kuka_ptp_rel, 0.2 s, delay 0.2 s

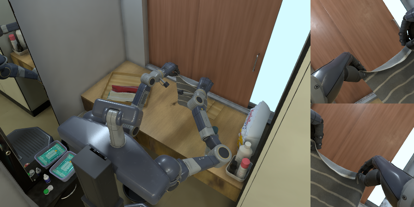R joints 21 80 -72 76 12 -44 64, 733 -24 1130, 68 21 -70, 70 10 71, 0, tips 17 46 121, 22 59 126, 4 55 124, -13 51 122, -28 53 109. L joints 0 53 2 81 14 -54 -8, 731 160 1132, 68 -17 -71, -71 8 -70, 0, tips 14 -38 125, 19 -50 125, 3 -49 126, -13 -47 121, -27 -49 109. Torso joints 553. Base. Camera -413 -544 2235, 55 43 -72, 60 -80 -1

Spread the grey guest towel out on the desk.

L: GRIP(0.5)
